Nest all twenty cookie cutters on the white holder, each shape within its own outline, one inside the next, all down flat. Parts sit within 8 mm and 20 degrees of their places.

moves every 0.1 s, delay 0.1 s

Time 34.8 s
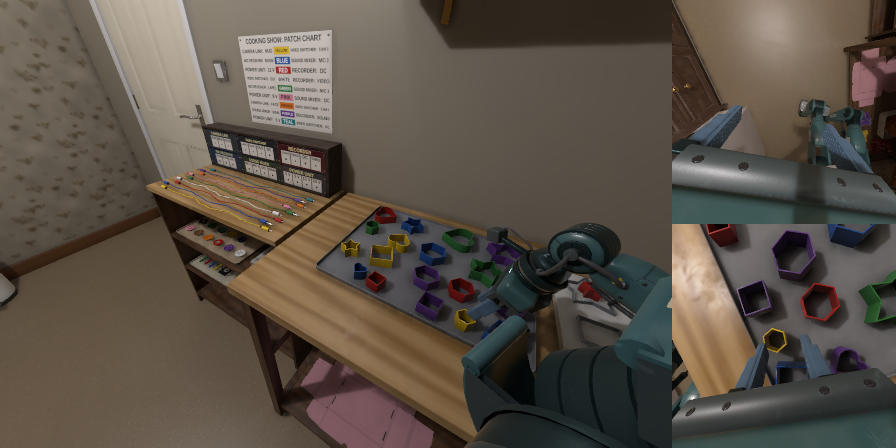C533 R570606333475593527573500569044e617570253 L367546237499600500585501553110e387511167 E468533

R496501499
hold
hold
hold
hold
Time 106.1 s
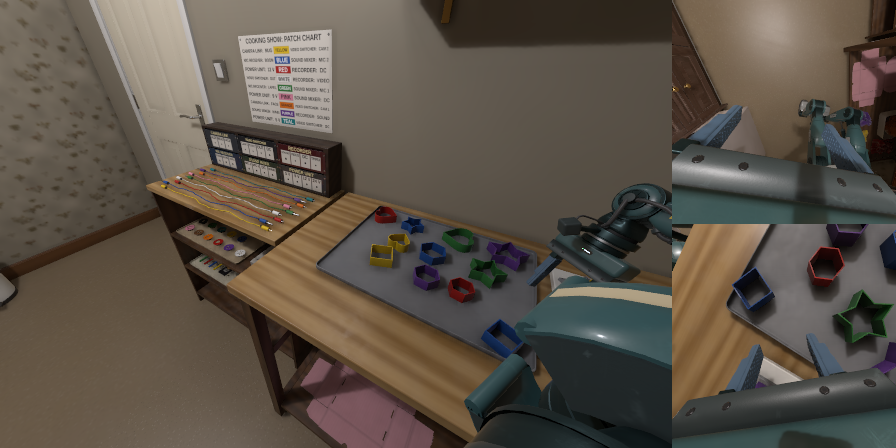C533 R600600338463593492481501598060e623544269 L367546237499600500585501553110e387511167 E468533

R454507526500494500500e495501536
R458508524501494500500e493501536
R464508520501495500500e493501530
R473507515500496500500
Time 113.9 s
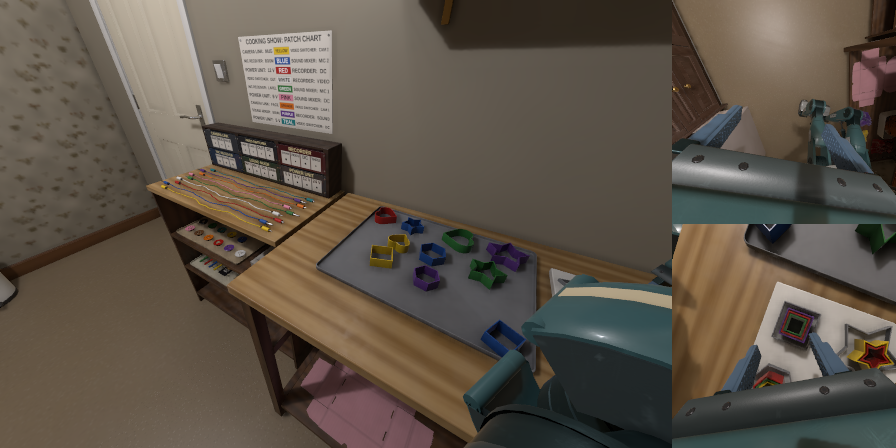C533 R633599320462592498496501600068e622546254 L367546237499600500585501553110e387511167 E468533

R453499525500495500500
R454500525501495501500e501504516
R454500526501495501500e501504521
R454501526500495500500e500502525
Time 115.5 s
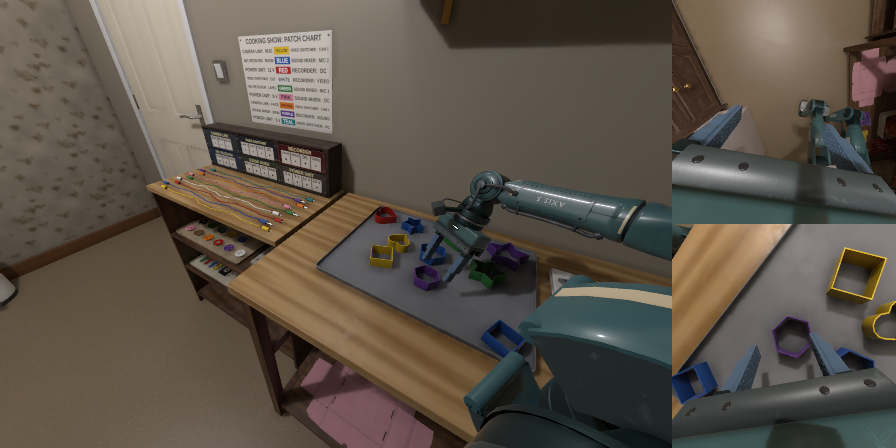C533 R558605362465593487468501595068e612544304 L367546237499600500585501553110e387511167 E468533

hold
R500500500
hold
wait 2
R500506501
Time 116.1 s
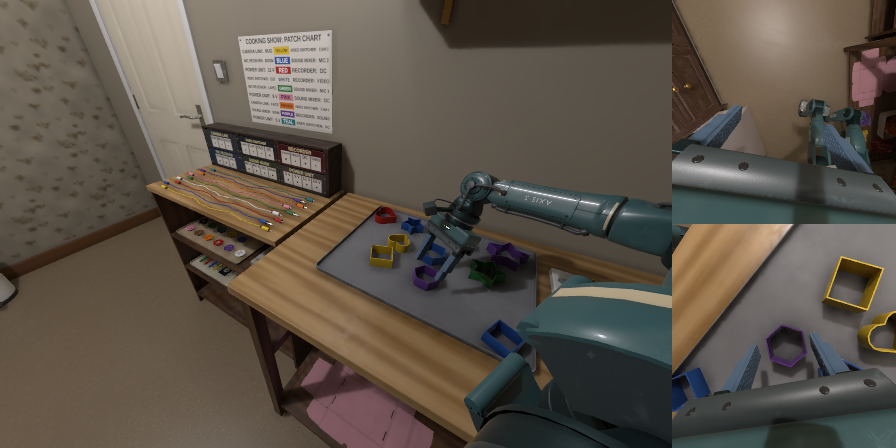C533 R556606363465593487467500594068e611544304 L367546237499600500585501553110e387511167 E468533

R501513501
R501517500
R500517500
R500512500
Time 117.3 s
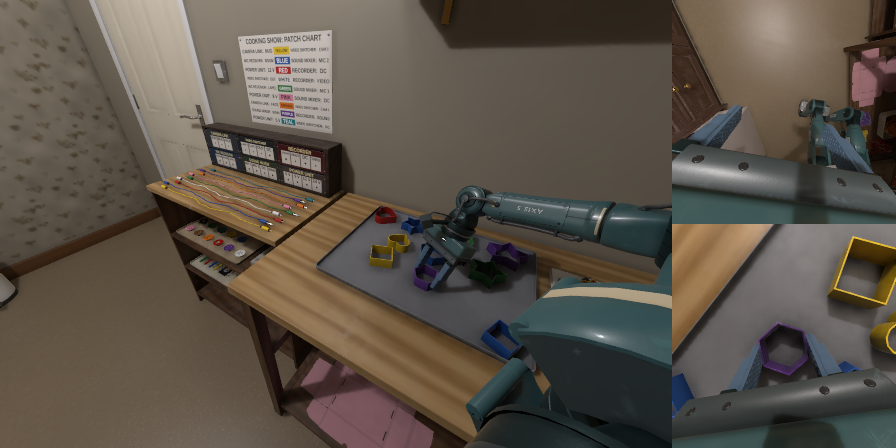C533 R556614363465593487467501594057e610544306 L367546237499600500585501553110e387511167 E468533

hold
R500489500500500501490
R502478499
R510471494
R520469488
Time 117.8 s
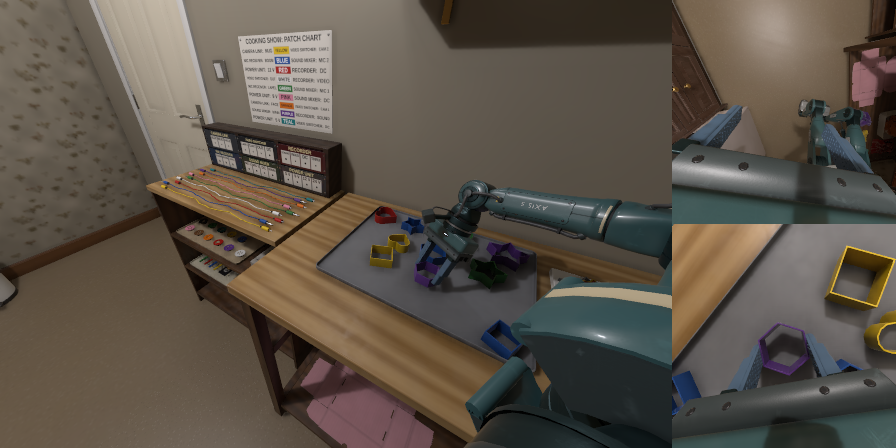C533 R557608362465593487467500594057e612544303 L367546237499600500585501553110e387511167 E468533

R533476481500501500500e515504469
R542484476500502500500e517506462
R546490474499504500500e516506458
R547493474499505500500e513504459
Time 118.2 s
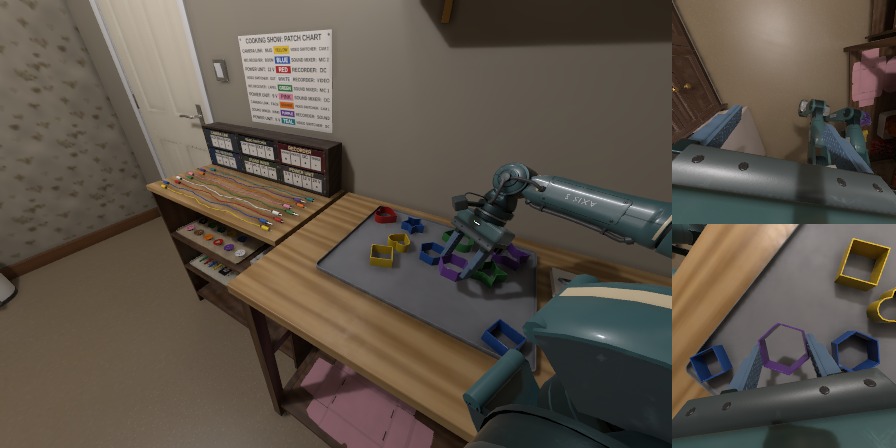C533 R573598354464593489469500595057e619545287 L367546237499600500585501553110e387511167 E468533

R548496474500505500500e510505459
R548497473500505500500e507504463
R547498473499505500500e505501464
R547499474499505500500e503501468
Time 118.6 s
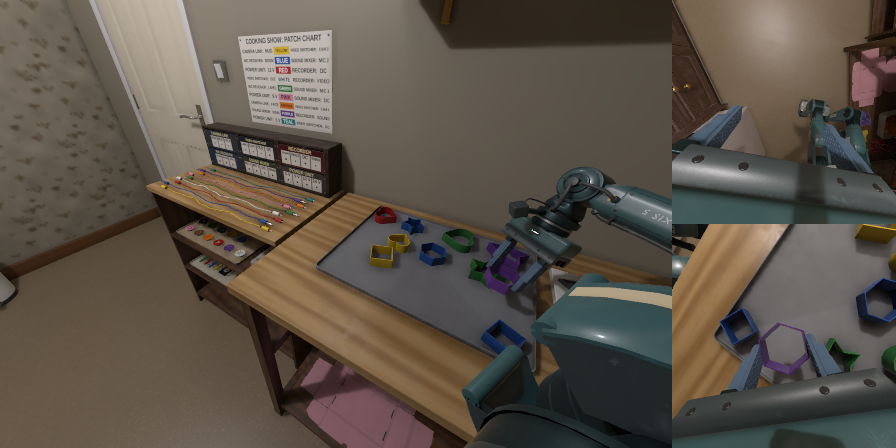C533 R593596342463593492477500597057e623547270 L367546237499600500585501553110e387511167 E468533

R547499474500505500500e501502470
R548500474500506500500e500500474
R547502473500506500500e499500476
R547503473500505499500e499501481
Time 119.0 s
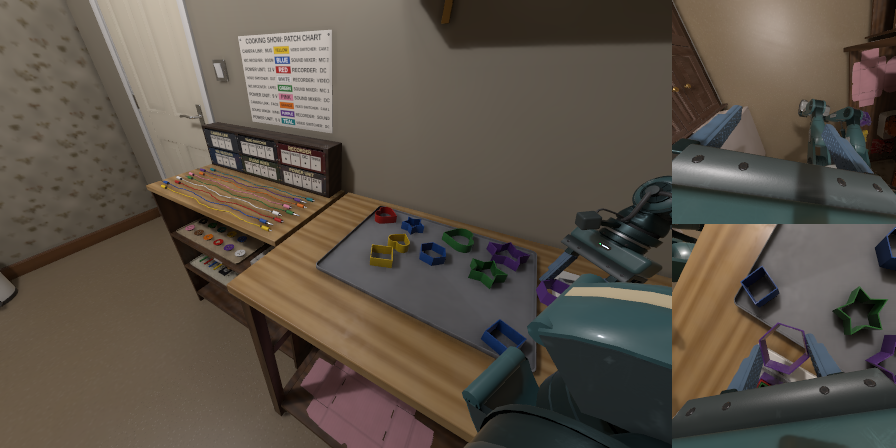C533 R617596329462592495487500599057e623548258 L367546237499600500585501553110e387511167 E468533

R548503474500505499500e499497485
R548504474499505500500e499488489
R547504474500505500500e500488494
R546505474500506499500e500494496
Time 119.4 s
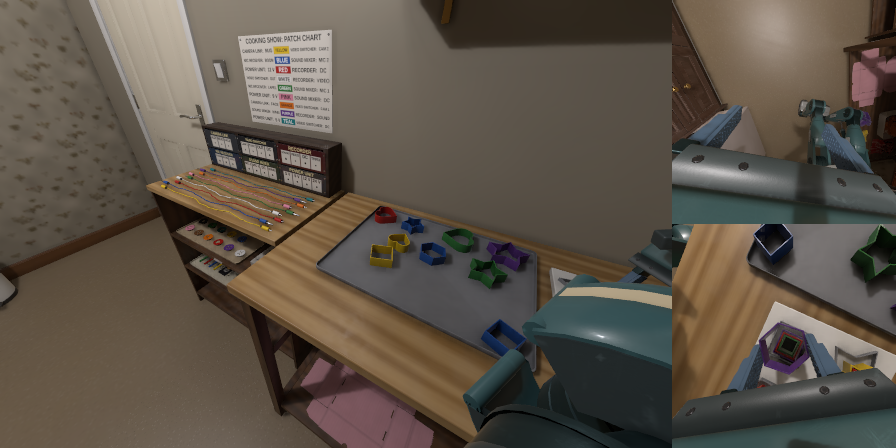C533 R635597318462592497493500600057e622544253 L367546237499600500585501553110e387511167 E468533

R542507476500506499500
R537508480500505499500
R528507485500504499500
R519506490500503499500
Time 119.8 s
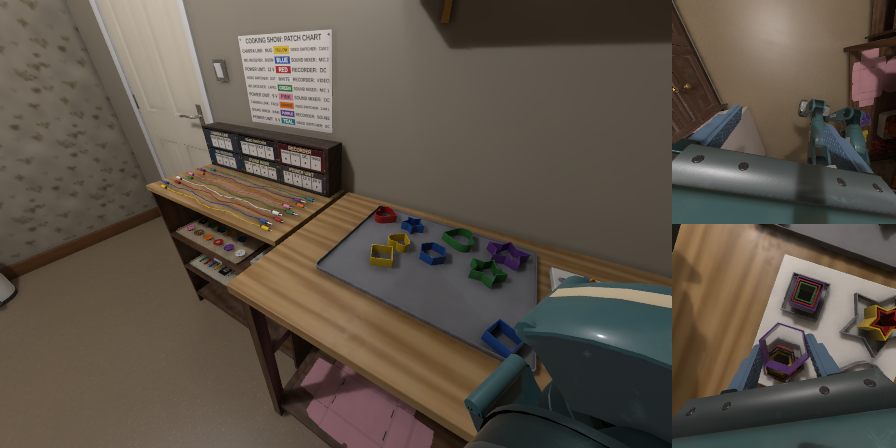C533 R654600308462592501502500600057e622544253 L367546237499600500585501553110e387511167 E468533

R510503495
hold
hold
hold
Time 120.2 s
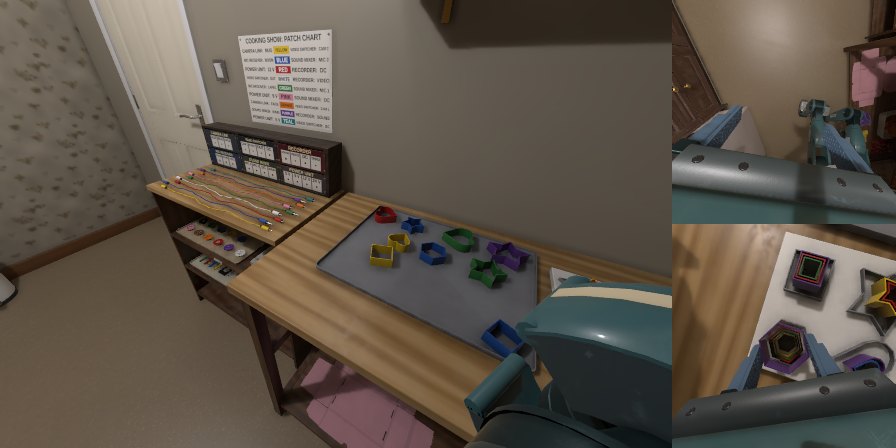C533 R656600306463593502503500600057e622544254 L367546237499600500585501553110e387511167 E468533

R500501500499500500500
R500503500
R500507500499500500500
R500511500
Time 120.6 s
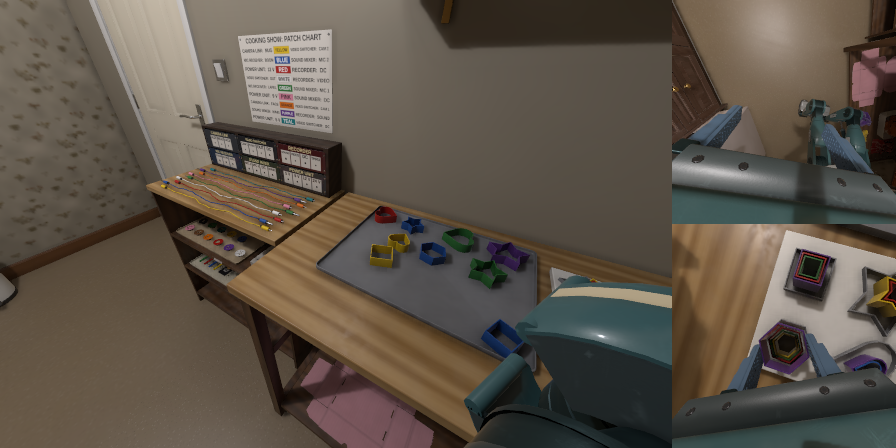C533 R656602306462593500503501600057e622545255 L367546237499600500585501553110e387511167 E468533

R500515501
R500517501
R499514501
R500508500
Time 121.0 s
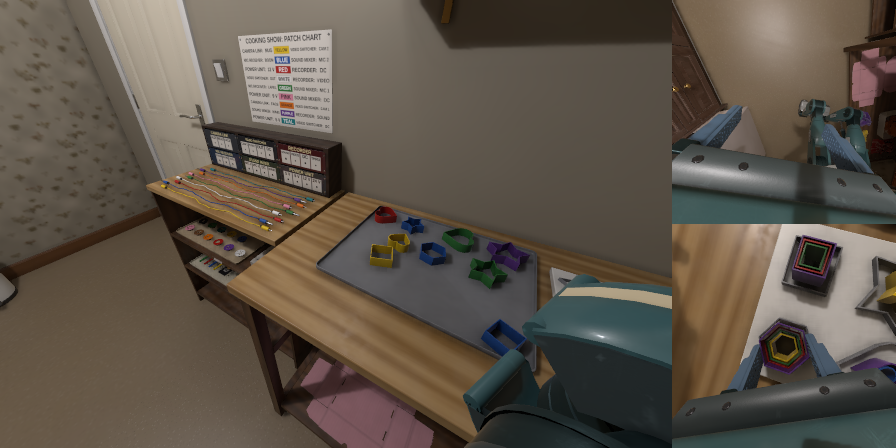C533 R656608307462593500503501600057e622548256 L367546237499600500585501553110e387511167 E468533

R500503499
R500501500
hold
hold
R500500500500500500510
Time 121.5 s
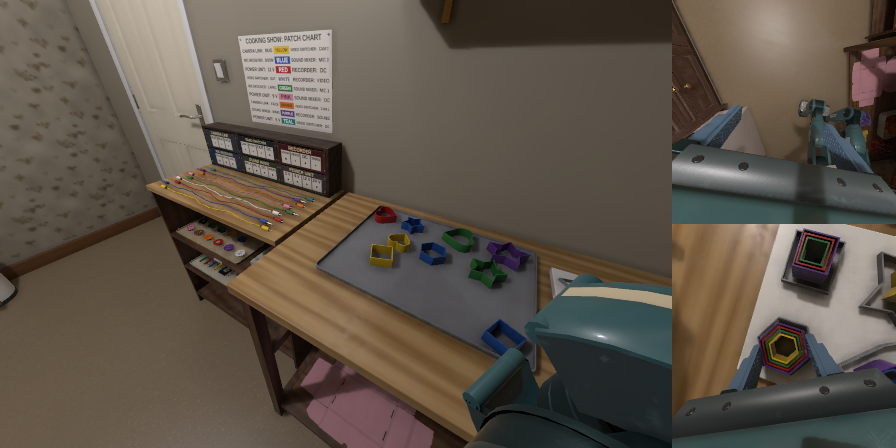C533 R656609307463593500503501600057e622548256 L367546237499600500585501553110e387511167 E468533

R500500500500500500509
hold
hold
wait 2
R500490500
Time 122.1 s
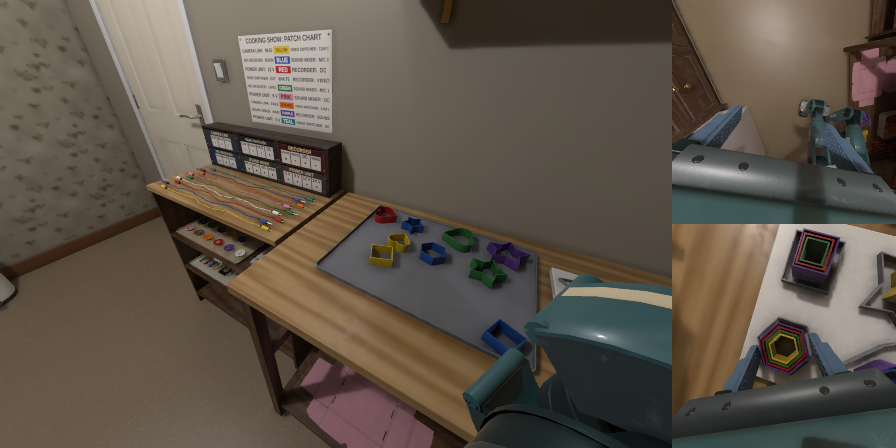C533 R656609307463593500503501600066e622548256 L367546237499600500585501553110e387511167 E468533

R498480502
R486476507500497500500e499492493
R473478514500495499500e499493490
R462485517500492498500e498494488
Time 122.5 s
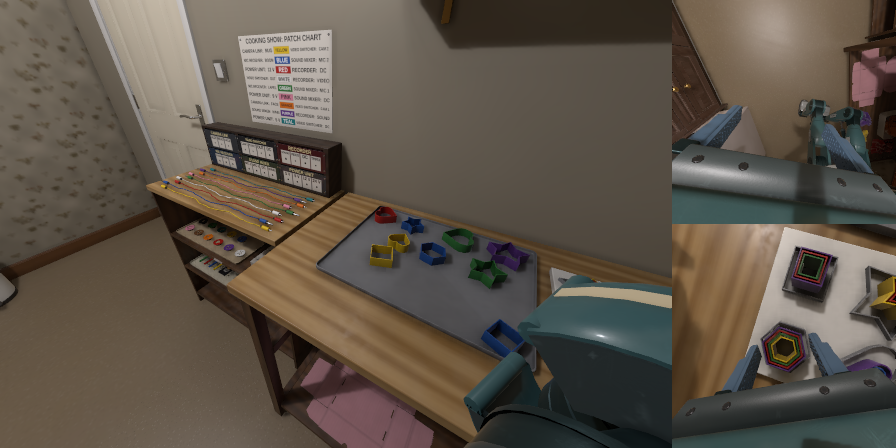C533 R652601309463593500500501600066e622545253 L367546237499600500585501553110e387511167 E468533

R455492518500490497496e499496491
R452497516500490497500e499497493
R450500514501489498500e499500495
R449502511501489498500e499501496
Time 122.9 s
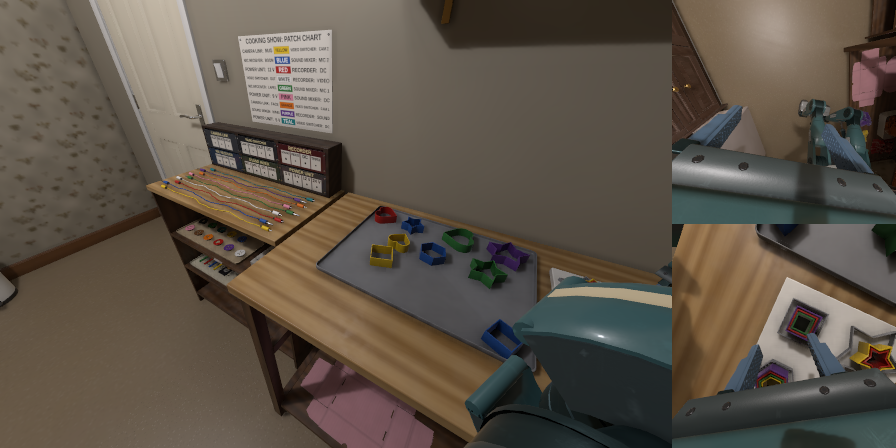C533 R632598316468595494486501599062e622543249 L367546237499600500585501553110e387511167 E468533

R449504509501489498500e500501500
R450506507501489498500e501500503
R449507506501489498500e502500506
R449507504501490497500e502500509
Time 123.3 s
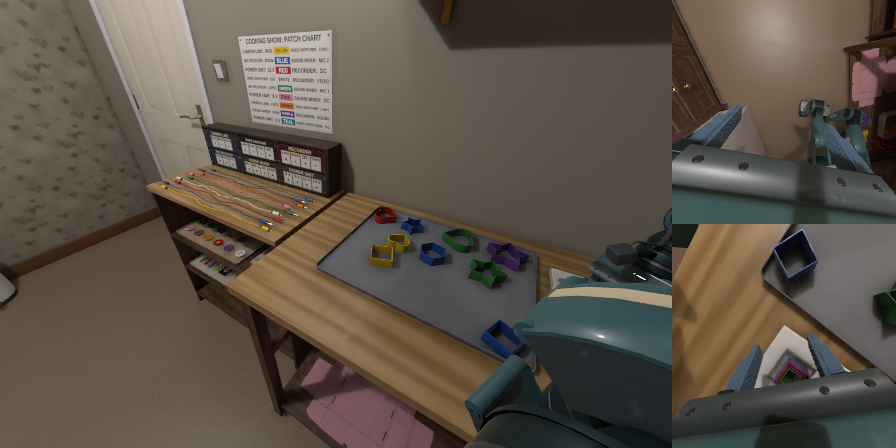C533 R610600320474596491469501595062e622543250 L367546237499600500585501553110e387511167 E468533

R450508503501489497500e503500512
R455509501501489498500e503501514
R461508501502490498500e503501515
R470507500502492499500e502500513
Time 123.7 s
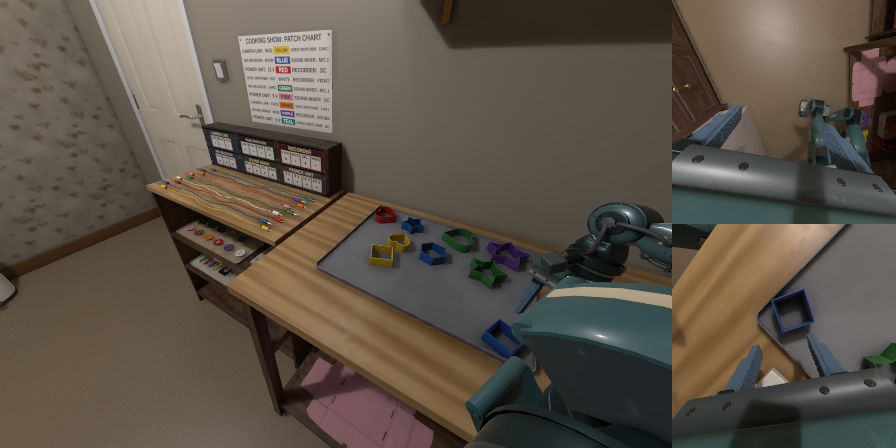C533 R590604321480597489454501589062e623543256 L367546237499600500585501553110e387511167 E468533

R479506500501494499500e502500511
R490504500e501500506
R497501500500499500500e499501503
hold
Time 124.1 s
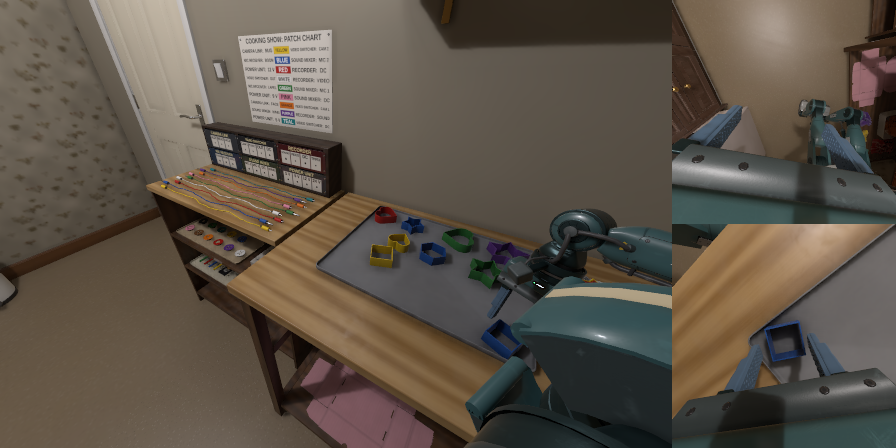C533 R582606321482598489448501585062e623543260 L367546237499600500585501553110e387511167 E468533

hold
hold
hold
R500506500
R500513500
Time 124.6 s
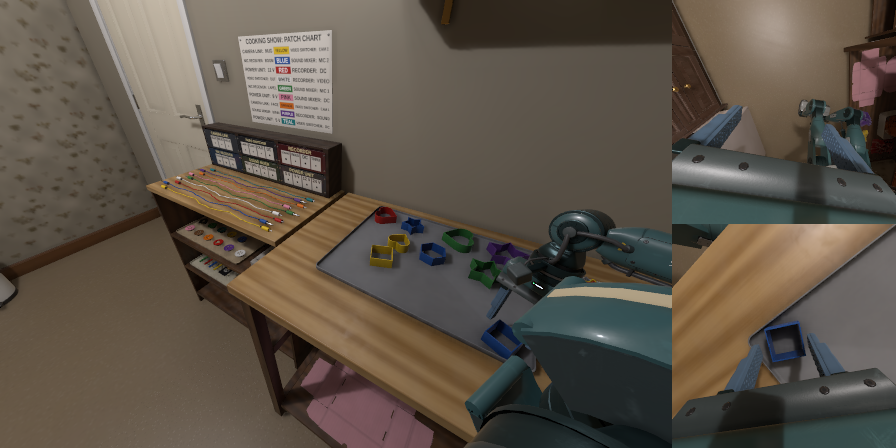C533 R582606321482598489448500585062e623543260 L367546237499600500585501553110e387511167 E468533

R501516501
R501516501
R500512500
R500506500
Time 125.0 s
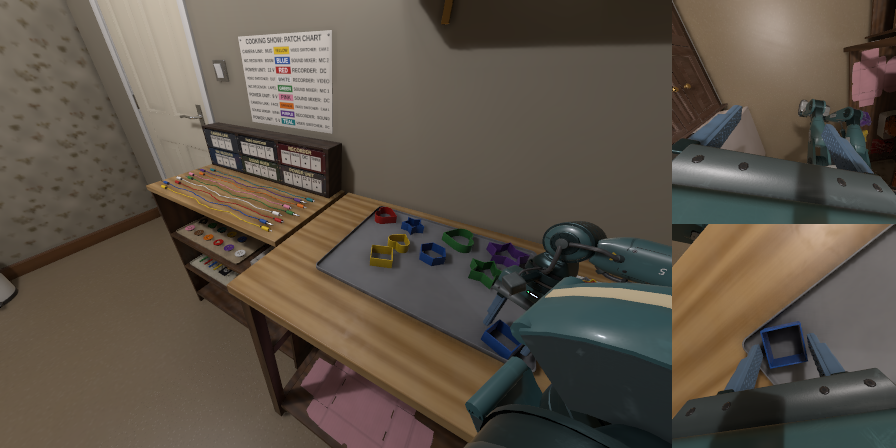C533 R582614321482598489448500585062e623543261 L367546237499600500585501553110e387511167 E468533

hold
hold
R500500500500500500481
hold
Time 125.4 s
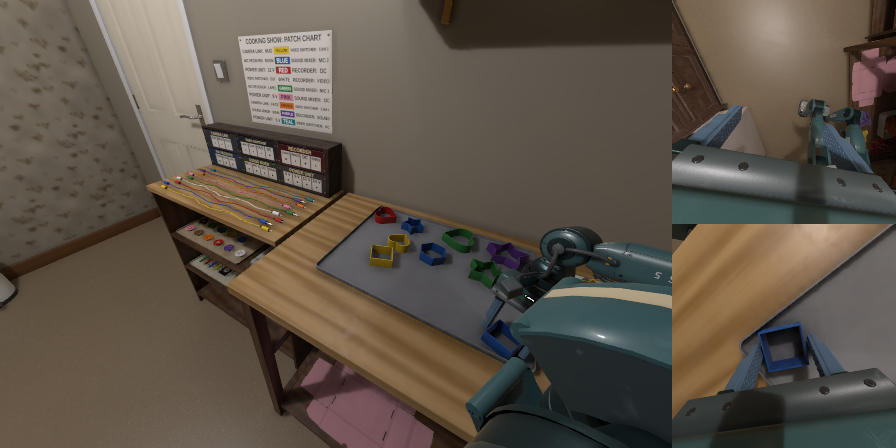C533 R582614321482598489448500585058e623543261 L367546237499600500585501553110e387511167 E468533

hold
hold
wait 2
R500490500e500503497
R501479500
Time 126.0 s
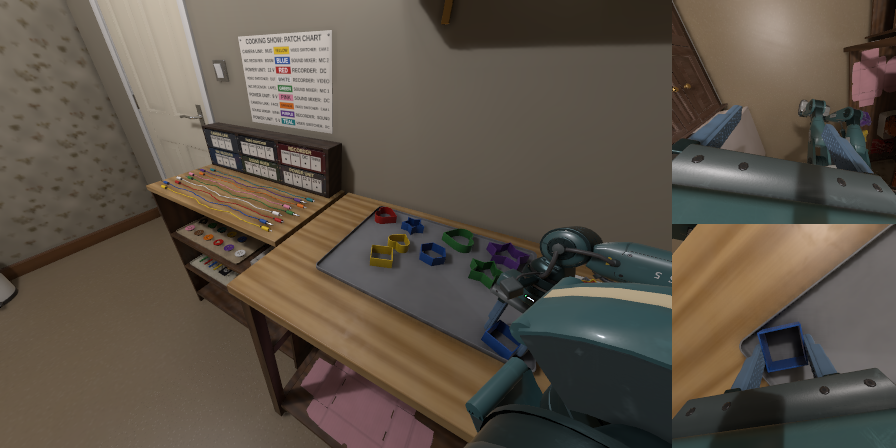C533 R582614321482598489448501585051e623544261 L367546237499600500585501553110e387511167 E468533

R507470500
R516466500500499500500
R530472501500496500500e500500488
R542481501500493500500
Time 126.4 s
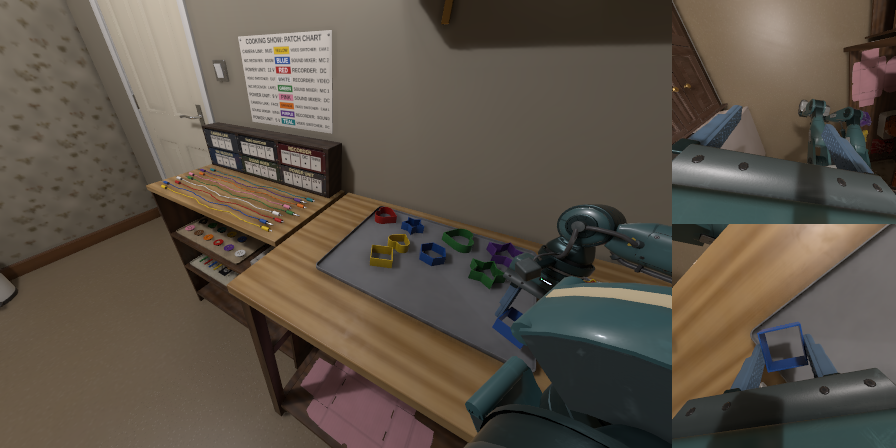C533 R590599321483598489446500584052e623543256 L367546237499600500585501553110e387511167 E468533

R549490501500489500500
R551495501500486500500
R552500501500485499500e501501501
R551504501500485499500
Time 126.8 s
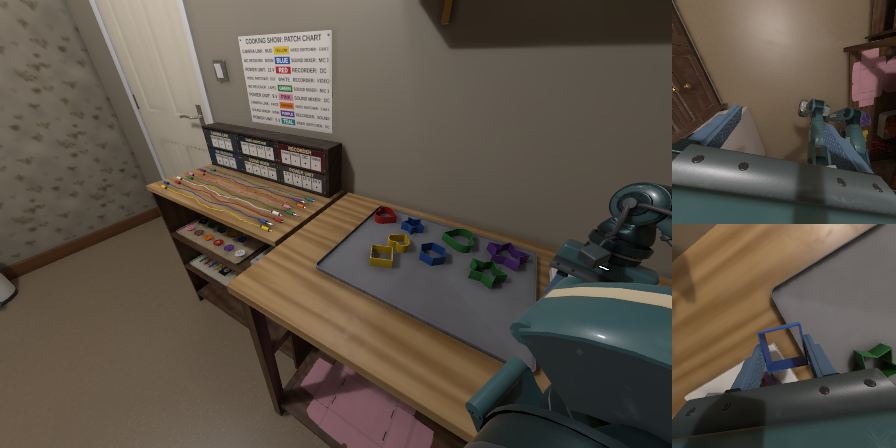C533 R608596322484598486433500574051e622542255 L367546237499600500585501553110e387511167 E468533

R546508501500485499500
R540510501501485499500
R530511501501488499500
R521510501500491499500
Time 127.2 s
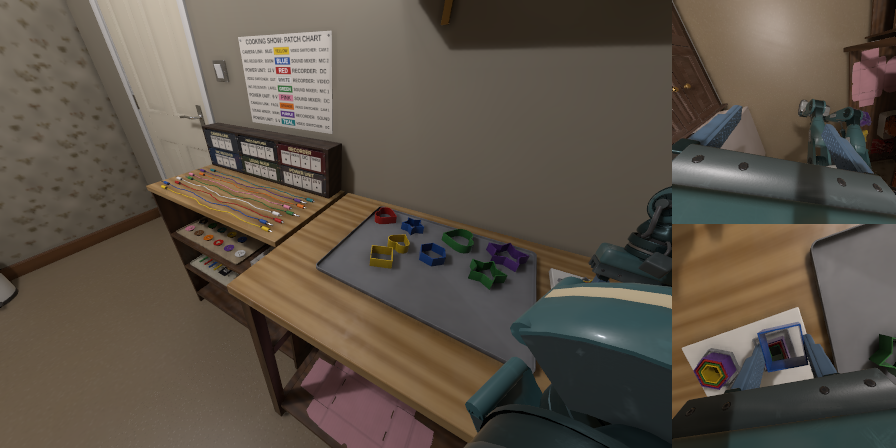C533 R627600322487598483418499558051e623542257 L367547237499600500585501553110e387511167 E468533

R510506500
hold
R500500500
hold
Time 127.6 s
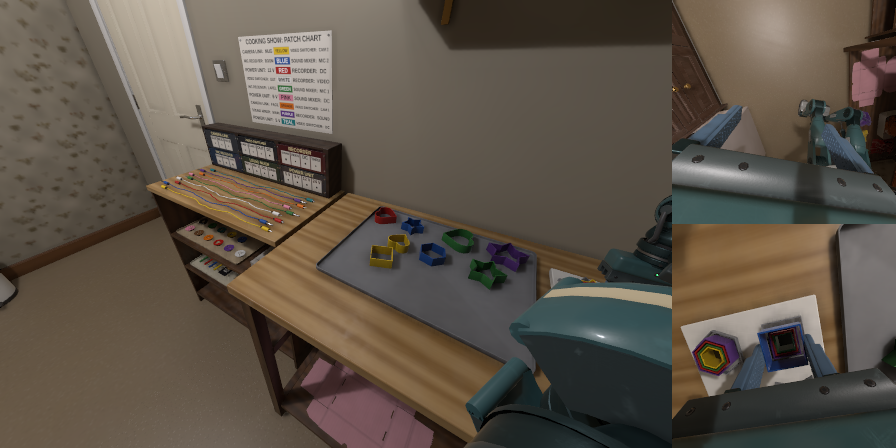C533 R631602322489598482415500553051e623542258 L367547237499600500585501553110e387511167 E468533

hold
R502500501
R503501501499500499500
R502502501
R500504501
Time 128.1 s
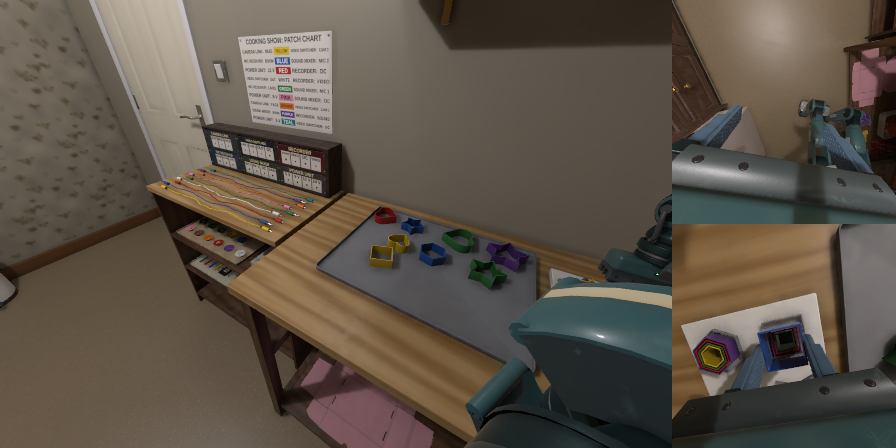C533 R632602322490598481415501553051e623542259 L367547237499600500585501553110e387511167 E468533

R500508500e501506501
R500511500
R500515500
R499517500
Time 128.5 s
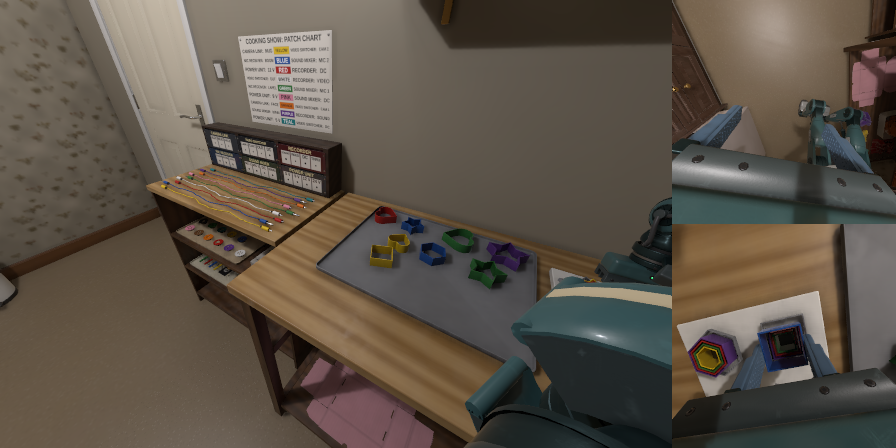C533 R632605323490598481415501553051e623543260 L367546237499600500585501553110e387511167 E468533

R499514500
R500508500
R500503500
hold
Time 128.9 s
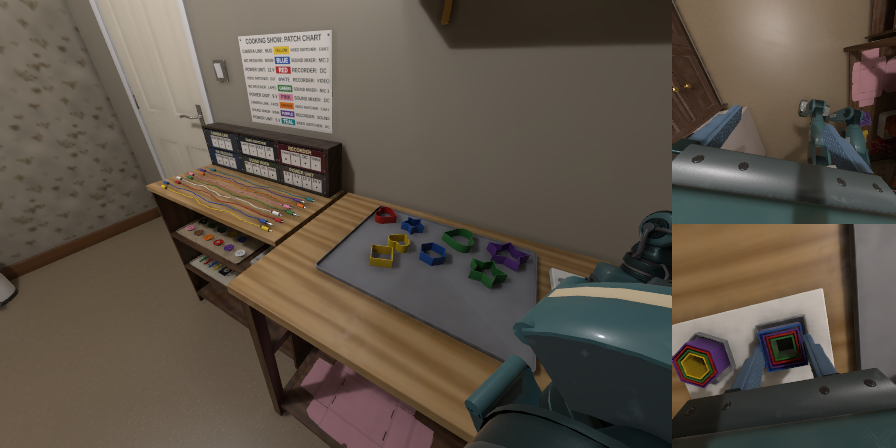C533 R632611322490598481415501553051e623544260 L367546237499600500585501553110e387511167 E468533

hold
R500500500500500500510
R500500500500500500509
hold
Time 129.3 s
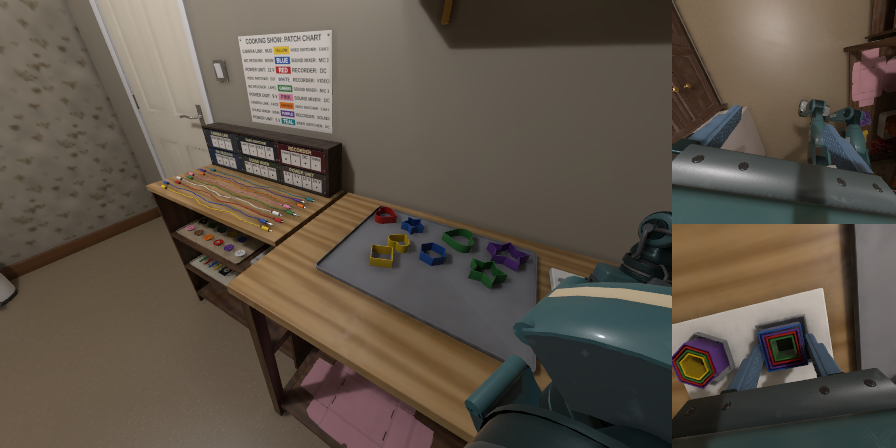C533 R632611323490598481415501553060e623544260 L367546237499600500585501553110e387511167 E468533

hold
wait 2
R500490500
R498480501
R489477511499503500500e500498507
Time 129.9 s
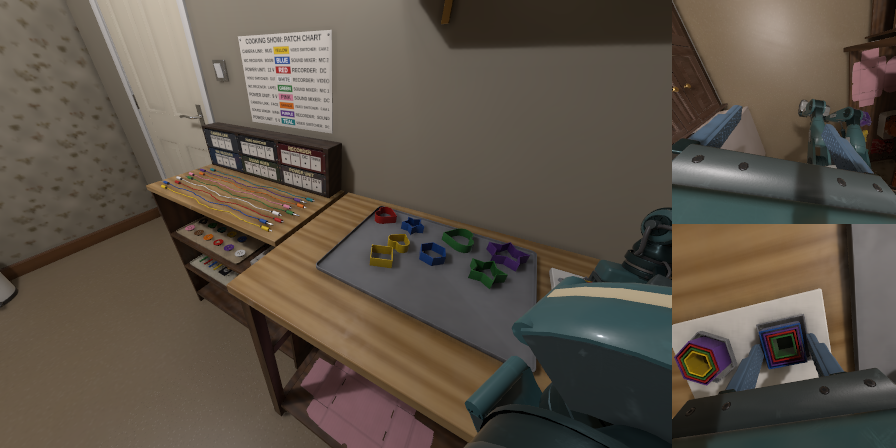C533 R631606323490598481415501553060e623543260 L367546237499600500585501553110e387511167 E468533

R478479522498507501500
R469485531498510502500
R465491534498512502516
R463495536498512502500e497502535
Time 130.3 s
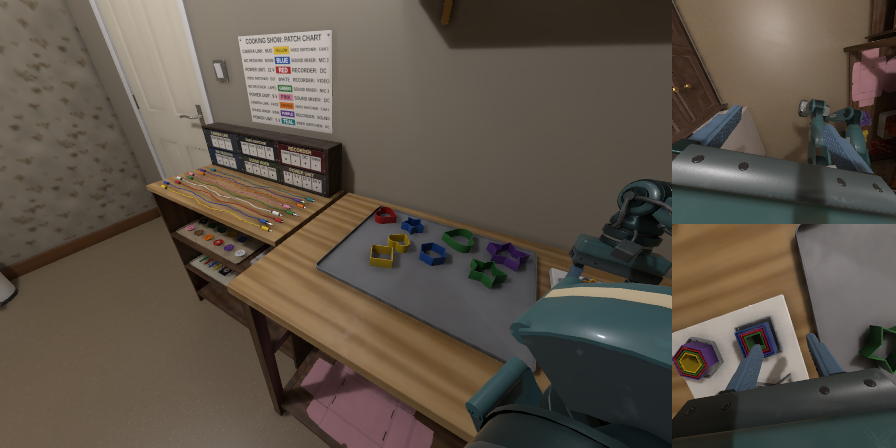C533 R619599335485597481423501564062e623542271 L367546237499600500585501553110e387511167 E468533

R462497537498513502500e494504536
R462499537498513502500e493503535
R463500537498513502500e491501535
R463501537499513503500e488500535
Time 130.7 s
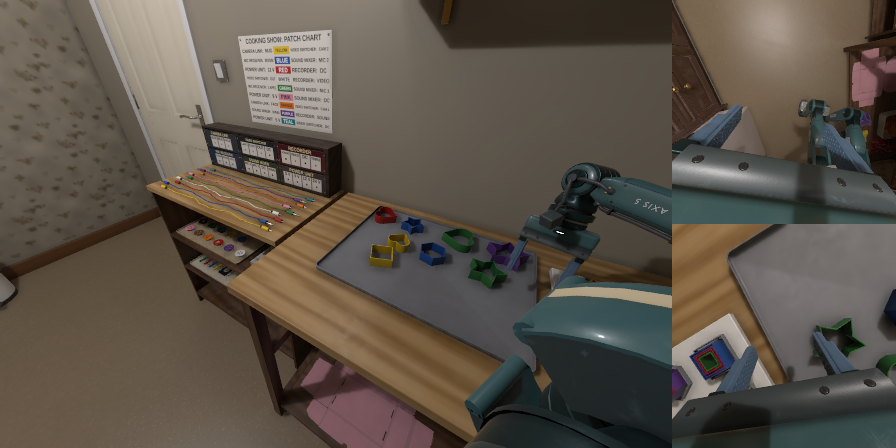C533 R601599353478596481439501580076e619543287 L367546237499600500585501553110e387511167 E468533

R463502537499513503500e487500534
R463504537499513502500
R463505537499513502500
R463505536499513503500
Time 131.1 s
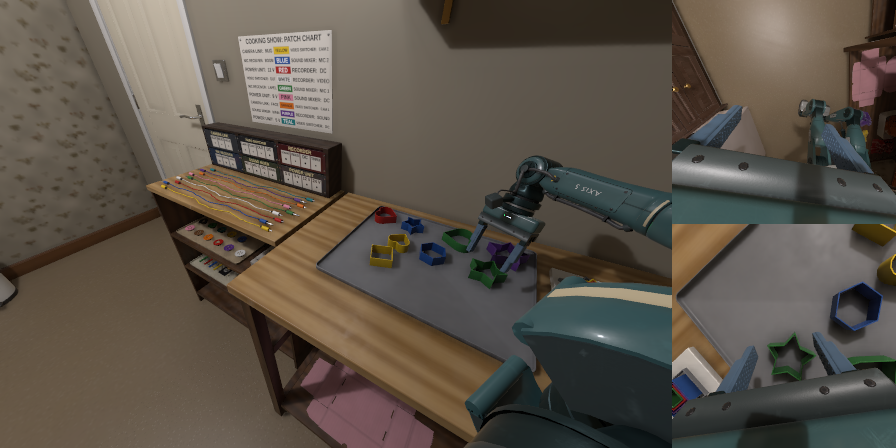C533 R586601368472595484454501589076e613543302 L367546237499600500585501553110e387511167 E468533

R464506536500513503500
R468507533500513502500
R472508529500513502500
R478507522500511502500
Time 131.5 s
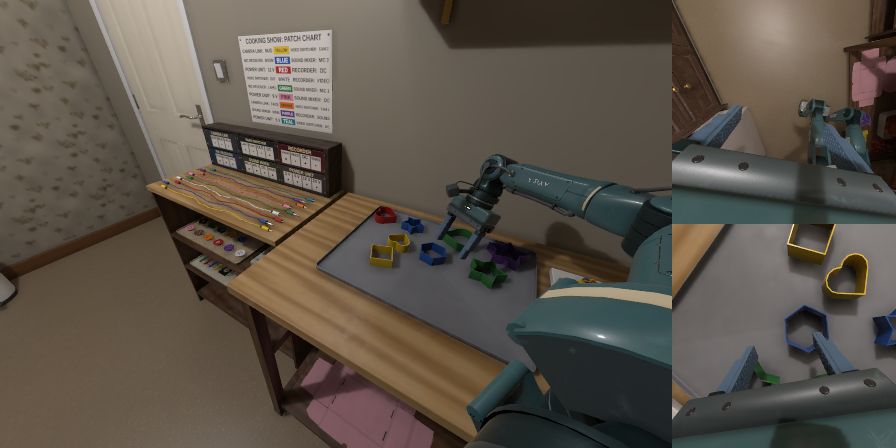C533 R571604383465593490474501597076e604544314 L367546237499600500585501553110e387511167 E468533

R485506515500507502500
R493503508
R498501503501501500500
hold
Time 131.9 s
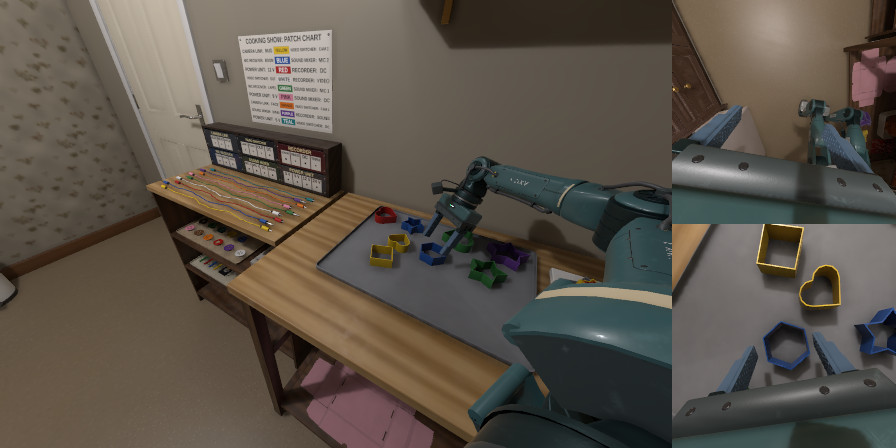C533 R568606386463593492479501598076e601545317 L367546237499600500585501553110e387511167 E468533

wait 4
R501500500
hold
hold
hold
R500507499
